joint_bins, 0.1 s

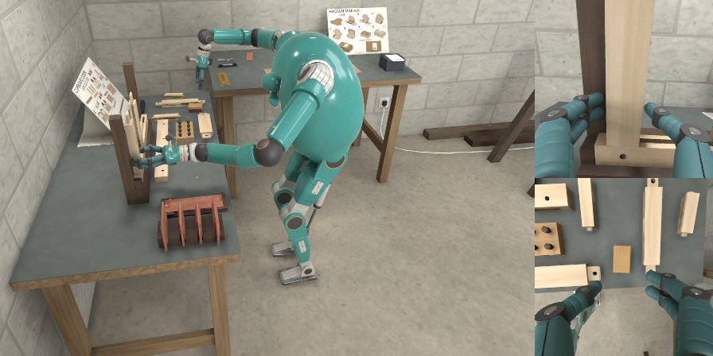R joints 24 79 -1 113 75 -92 119, 427 -438 907, 19 -3 -98, -1 -100 2, 60, tips 0 -39 145, 12 37 146, -12 38 146. L joints 57 55 -63 94 -41 -54 -158, 686 251 926, 100 1 4, 1 -100 -1, 56, tips 0 37 146, 12 -36 147, -12 -36 146. Torso joints 453. Base. Camera 484 1562 1703, -16 -80 -57, -98 19 1

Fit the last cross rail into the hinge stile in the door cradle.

139 123 116 110 125 127 118 121 128 128 128 128 128 128 128 128 128 126 132 126 136 127 123 130 113 128 128 128 128 128 128 128 128 128 128 128 128 128
